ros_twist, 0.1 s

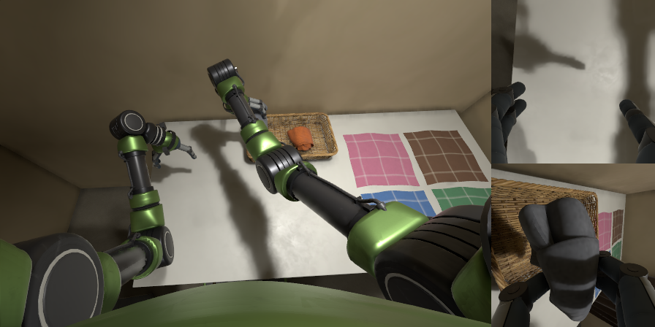R 651 -86 1006, 0 -77 -64, 0 -64 77, 10, tips 0 -12 144, 12 15 146, -12 14 146. L 507 239 947, 0 0 -100, 17 -98 0, 116, tips 0 67 145, 12 -66 147, -12 -66 147. Base. Head -3 62. Camera 99 -2 1663, 47 -3 -88, -5 -100 0

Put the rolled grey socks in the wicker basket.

right_twist: {linear: {x: 0.001, y: -0.010, z: -0.032}, angular: {x: 0.00, y: 0.00, z: 0.00}}
right_gripper: {position: 0.000}
right_thumb: {thumb_x: 0.000, thumb_y: 0.000, thumb_z: 0.000}
right_index: {index_x: 0.000, index_y: 0.000, index_z: 0.000}
right_middle: {middle_x: 0.000, middle_y: 0.000, middle_z: 0.000}
left_twist: {linear: {x: 0.000, y: 0.000, z: 0.000}, angular: {x: 0.00, y: 0.00, z: 0.00}}
left_gripper: {position: 0.116}
left_thumb: {thumb_x: 0.000, thumb_y: 0.000, thumb_z: 0.000}
left_index: {index_x: 0.000, index_y: 0.000, index_z: 0.000}
left_middle: {middle_x: 0.000, middle_y: 0.000, middle_z: 0.000}
cmd_vel: {linear: {x: 0.000, y: 0.000}, angular: {z: 0.00}}
head: {pan: 0.00, tilt: 0.00}
